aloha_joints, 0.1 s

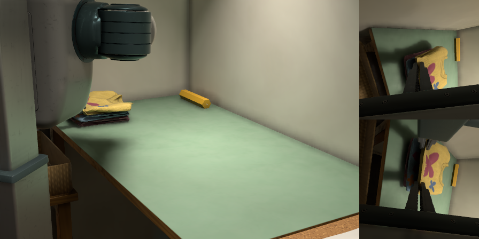R joints 84 -18 -110 90 -131 106 57, 566 165 846, 70 -28 -66, 51 -45 73, 6. L joints 80 64 -103 117 48 -30 -56, 644 252 847, 58 -45 -68, 51 -45 74, 5. Torso joints 663. Base. Camera -967 -721 1332, 90 32 -29, 33 -94 0
[1.391, 1.115, -1.791, 2.034, 0.836, -0.516, -0.979, 0.04, 1.474, -0.322, -1.927, 1.577, -2.289, 1.847, 0.993, 0.05, 0.663, 0.000, 0.000, 0.000]

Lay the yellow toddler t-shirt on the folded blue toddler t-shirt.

[1.387, 1.115, -1.787, 2.036, 0.827, -0.523, -0.970, 0.02, 1.474, -0.324, -1.929, 1.573, -2.287, 1.848, 0.989, 0.03, 0.663, 0.000, 0.000, 0.001]
